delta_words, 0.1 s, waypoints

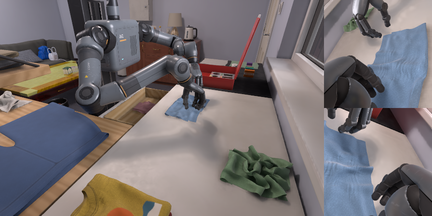R 134 376 734, -7 100 -2, 90 7 44, 28, tips 17 26 123, 26 69 125, 6 71 124, -15 70 121. L 166 371 945, -5 100 6, -29 -7 95, 28, tips 17 -25 124, 25 -68 125, 6 -71 124, -15 -70 121. Base. Camera 1199, 0 47 88, 100 0 0

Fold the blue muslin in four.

R left 3 near 8 tipnear 1 cw 11 tipleft 1 close 7t500507499i500496500m500497500r500498500 L right 13 away 3 tipaway 2 ccw 11 close 13t501488498i500507499m500504500r500503500 B500500500
